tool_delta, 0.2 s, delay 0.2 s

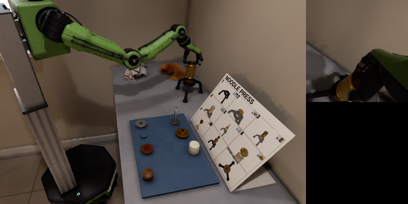R 227 499 1084, -1 100 -4, 97 2 22, 49, tips 15 12 125, 21 75 125, 3 77 126, -13 71 122. Base. Camera 701, 0 58 81, 100 0 0

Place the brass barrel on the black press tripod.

R499500519500499499485t500522497i499488498m501492499r500498500 B500500500
